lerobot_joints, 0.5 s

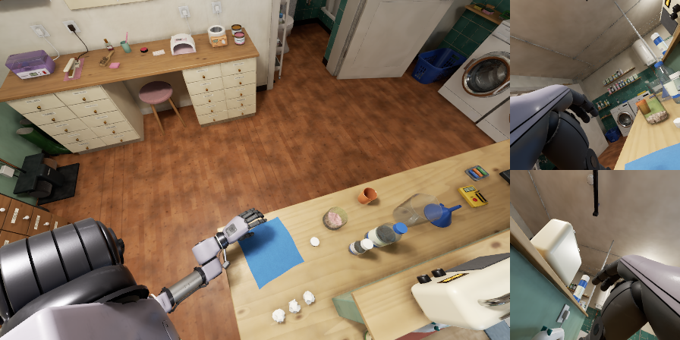R joints -32 27 92 25 45 8, 378 -422 217, 92 10 -37, 38 -9 92, 88, tips 15 -5 125, 25 98 125, 5 98 125, -15 99 122, -38 93 108. L joints -30 -3 86 -18 31 21, 354 211 105, 74 -19 -64, -66 -2 -75, 80, tips 15 1 124, 25 -94 125, 5 -94 125, -15 -95 122, -38 -93 107. Torso joints 763. Base. Camera 204 51 921, 34 39 -86, 75 -66 0
{"right_j1.pos": -31.7, "right_j2.pos": 26.5, "right_j3.pos": 92.0, "right_j4.pos": 25.1, "right_j5.pos": 45.0, "right_j6.pos": 7.9, "right_grip.pos": 92, "right_thumb_x.pos": 15.1, "right_thumb_y.pos": -4.8, "right_thumb_z.pos": 124.7, "right_index_x.pos": 25.2, "right_index_y.pos": 98.2, "right_index_z.pos": 125.4, "right_middle_x.pos": 5.0, "right_middle_y.pos": 98.5, "right_middle_z.pos": 125.2, "right_ring_x.pos": -15.5, "right_ring_y.pos": 99.1, "right_ring_z.pos": 121.8, "right_little_x.pos": -37.8, "right_little_y.pos": 93.0, "right_little_z.pos": 107.5, "left_j1.pos": -30.1, "left_j2.pos": -3.3, "left_j3.pos": 86.2, "left_j4.pos": -18.5, "left_j5.pos": 31.4, "left_j6.pos": 20.7, "left_grip.pos": 84, "left_thumb_x.pos": 15.2, "left_thumb_y.pos": 1.0, "left_thumb_z.pos": 124.4, "left_index_x.pos": 24.9, "left_index_y.pos": -94.5, "left_index_z.pos": 125.4, "left_middle_x.pos": 5.0, "left_middle_y.pos": -94.3, "left_middle_z.pos": 125.3, "left_ring_x.pos": -15.1, "left_ring_y.pos": -94.6, "left_ring_z.pos": 121.7, "left_little_x.pos": -37.8, "left_little_y.pos": -93.3, "left_little_z.pos": 107.5, "t1.pos": 763.1, "forward.pos": 0.0, "left.pos": 0.0, "turn_left.pos": 0.0}

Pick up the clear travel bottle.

{"right_j1.pos": -31.1, "right_j2.pos": 12.8, "right_j3.pos": 93.0, "right_j4.pos": 45.0, "right_j5.pos": 43.8, "right_j6.pos": 13.6, "right_grip.pos": 92, "right_thumb_x.pos": 15.2, "right_thumb_y.pos": -4.8, "right_thumb_z.pos": 124.6, "right_index_x.pos": 25.0, "right_index_y.pos": 98.3, "right_index_z.pos": 125.0, "right_middle_x.pos": 5.0, "right_middle_y.pos": 98.7, "right_middle_z.pos": 125.2, "right_ring_x.pos": -15.9, "right_ring_y.pos": 98.8, "right_ring_z.pos": 121.8, "right_little_x.pos": -38.1, "right_little_y.pos": 96.4, "right_little_z.pos": 105.6, "left_j1.pos": -16.4, "left_j2.pos": 0.0, "left_j3.pos": 76.2, "left_j4.pos": -67.9, "left_j5.pos": 39.1, "left_j6.pos": 48.9, "left_grip.pos": 84, "left_thumb_x.pos": 15.3, "left_thumb_y.pos": 1.4, "left_thumb_z.pos": 124.1, "left_index_x.pos": 24.7, "left_index_y.pos": -94.0, "left_index_z.pos": 125.2, "left_middle_x.pos": 5.0, "left_middle_y.pos": -94.1, "left_middle_z.pos": 125.3, "left_ring_x.pos": -15.4, "left_ring_y.pos": -94.4, "left_ring_z.pos": 121.7, "left_little_x.pos": -38.0, "left_little_y.pos": -93.2, "left_little_z.pos": 107.8, "t1.pos": 763.1, "forward.pos": 0.0, "left.pos": -0.1, "turn_left.pos": 0.0}
